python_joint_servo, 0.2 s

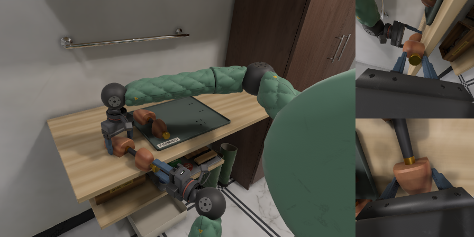R joints 98 17 -98 96 -83 83 -128, 737 118 14, 0 0 -100, -45 89 0, 83. L joints 0 -5 -44 135 -77 -74 135, 564 29 22, 90 44 1, 5 -9 -99, 40. Torso joints 462. Base. Camera 58 206 546, 77 -37 -52, -41 -91 4
right.servo_j([1.709, 0.290, -1.710, 1.676, -1.454, 1.455, -2.240])
right.gripper.move(0.083)
left.servo_j([0.002, -0.084, -0.763, 2.359, -1.349, -1.288, 2.359])
left.gripper.move(0.040)
torso.move(0.462)
base.move(0.000, 0.000, 0.000)

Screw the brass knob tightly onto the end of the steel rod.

right.servo_j([1.708, 0.290, -1.710, 1.676, -1.454, 1.454, -2.240])
right.gripper.move(0.073)
left.servo_j([-0.014, -0.102, -0.752, 2.361, -1.346, -1.268, 2.763])
